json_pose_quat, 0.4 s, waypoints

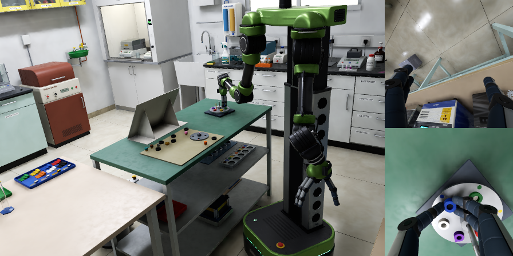R 4 -775 49, 0 0 -100, 35 94 0, 13, tips 0 -16 145, 12 15 146, -12 15 146. L 372 634 127, 25 28 -93, -95 23 -19, 126, tips 0 75 145, 12 -74 147, -12 -74 147. Base. Camera 1110 1389 848, -33 -87 -37, -92 39 -9
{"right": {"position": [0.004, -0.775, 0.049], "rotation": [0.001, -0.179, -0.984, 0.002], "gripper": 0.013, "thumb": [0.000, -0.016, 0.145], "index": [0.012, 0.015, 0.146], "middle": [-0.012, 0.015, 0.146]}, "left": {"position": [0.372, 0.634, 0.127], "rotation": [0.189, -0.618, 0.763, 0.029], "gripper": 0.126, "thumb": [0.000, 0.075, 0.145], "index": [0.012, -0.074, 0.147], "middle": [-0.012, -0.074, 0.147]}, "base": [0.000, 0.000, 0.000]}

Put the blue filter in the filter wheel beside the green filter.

{"right": {"gripper": 0.021, "thumb": [0.000, -0.019, 0.145], "index": [0.012, 0.018, 0.146], "middle": [-0.012, 0.018, 0.146]}, "left": {"rotation": [0.188, -0.618, 0.763, 0.028]}}
